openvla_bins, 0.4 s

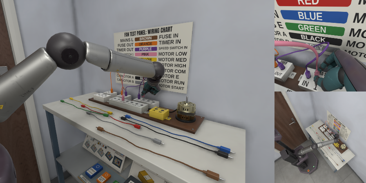R 42 12 807, -48 67 57, 61 -22 76, 2, tips 16 35 124, 17 57 126, 6 46 63, -10 43 55, -22 42 51. Base. Camera 302, 0 -97 -25

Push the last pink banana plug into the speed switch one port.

128 134 130 128 128 128 0 128 128 128 128 128 128 128 128 128 128 128 128 128 128 128 128 128 128
